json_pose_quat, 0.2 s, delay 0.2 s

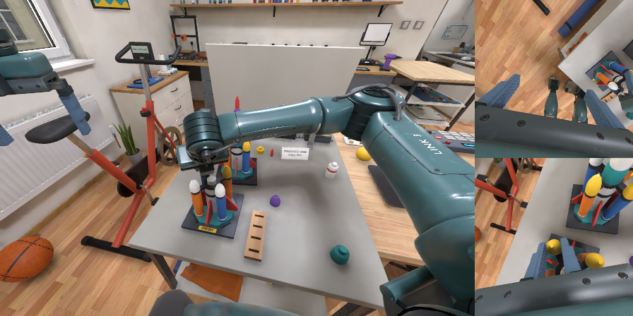R 506 -52 159, 57 0 -82, 0 -100 0, 24. L 486 218 324, 0 0 -100, 0 -100 0, 110. Base. Camera 112 -26 487, 75 -24 -62, -30 -95 0
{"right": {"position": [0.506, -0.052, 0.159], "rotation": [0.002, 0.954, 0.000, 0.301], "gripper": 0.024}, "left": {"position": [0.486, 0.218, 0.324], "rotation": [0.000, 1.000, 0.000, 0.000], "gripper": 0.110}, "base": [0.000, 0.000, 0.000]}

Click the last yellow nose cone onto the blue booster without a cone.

{"right": {"position": [0.506, -0.052, 0.149], "gripper": 0.000}}
